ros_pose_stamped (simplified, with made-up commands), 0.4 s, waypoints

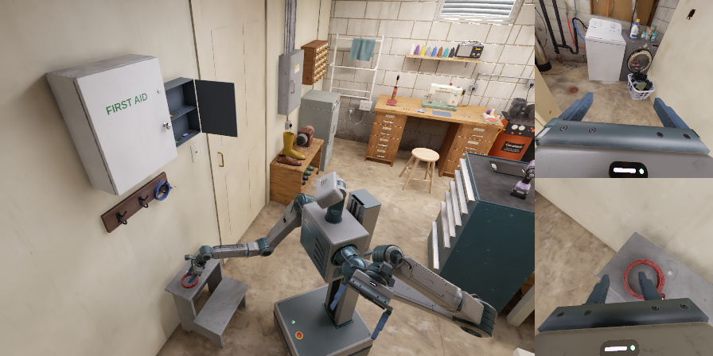R 752 -347 604, 56 -3 -83, -3 -100 2, 52. L 328 516 1308, 81 45 -38, 52 -84 11, 110. Camera 694 828 2051, -29 -78 -56, -94 35 0
right_pose: {position: {x: 0.7520, y: -0.3474, z: 0.6038}, orientation: {x: 0.956, y: -0.011, z: 0.293, w: 0.014}}
right_gripper: {position: 0.0520}
left_pose: {position: {x: 0.3277, y: 0.5159, z: 1.3081}, orientation: {x: -0.791, y: -0.258, z: -0.545, w: 0.106}}
left_gripper: {position: 0.1100}

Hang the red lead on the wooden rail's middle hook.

right_pose: {position: {x: 0.7409, y: -0.3490, z: 0.5534}, orientation: {x: 0.966, y: 0.016, z: 0.260, w: -0.006}}
left_pose: {position: {x: 0.3278, y: 0.5158, z: 1.3081}, orientation: {x: -0.790, y: -0.258, z: -0.545, w: 0.106}}
